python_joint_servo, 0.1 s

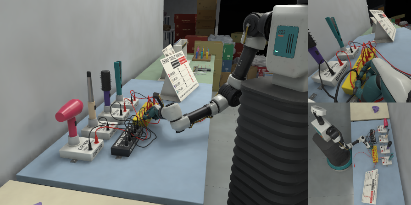R joints 2 13 73 -55 -77 162, 398 -503 843, 57 -57 -58, -65 -75 10, 0, tips 21 35 107, 19 57 108, 7 45 63, -10 43 56, -22 42 51. Torso joints 415. Base. Camera 933 627 1379, -44 -83 -34, -88 47 0
arm.servo_j([0.034, 0.229, 1.274, -0.960, -1.338, 2.832])
arm.gripper.move(0.000)
arm.move_thumb(0.021, 0.035, 0.107)
arm.move_index(0.019, 0.057, 0.108)
arm.move_middle(0.007, 0.045, 0.063)
arm.move_ring(-0.010, 0.043, 0.056)
arm.move_little(-0.022, 0.042, 0.051)
torso.move(0.415)
base.move(0.000, 0.000, 0.000)

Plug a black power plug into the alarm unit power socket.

arm.servo_j([0.036, 0.223, 1.251, -0.960, -1.330, 2.843])
arm.move_thumb(0.021, 0.058, 0.090)
arm.move_index(0.023, 0.035, 0.092)
arm.move_ring(-0.011, 0.043, 0.056)
arm.move_little(-0.021, 0.042, 0.051)
